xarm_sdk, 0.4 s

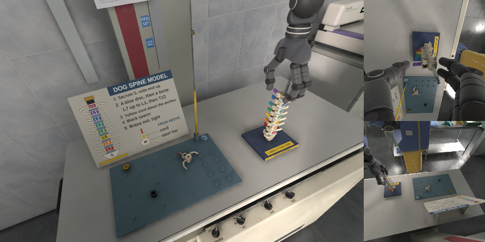R 607 -332 246, -5 4 -100, -99 9 5, 68, tips 0 -46 177, 15 44 178, -15 44 178. Base. Camera 264 183 616, 69 -27 -67, -44 -89 -9
arm.set_servo_cartesian([606.6, -332.1, 246.1, 176.9, 1.9, -95.1])
arm.set_gripper_position(377)
arm.move_thumb(0.0, -46.1, 176.9)
arm.move_index(15.2, 44.2, 177.9)
arm.move_middle(-15.2, 43.8, 177.9)
base.move(0.0, 0.0, 0.0)

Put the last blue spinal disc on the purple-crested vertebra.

arm.set_servo_cartesian([606.9, -332.2, 276.7, 176.9, 1.9, -94.9])
arm.set_gripper_position(379)
arm.move_thumb(0.0, -46.4, 176.9)
arm.move_index(15.2, 43.9, 178.0)
arm.move_middle(-15.2, 44.2, 177.9)
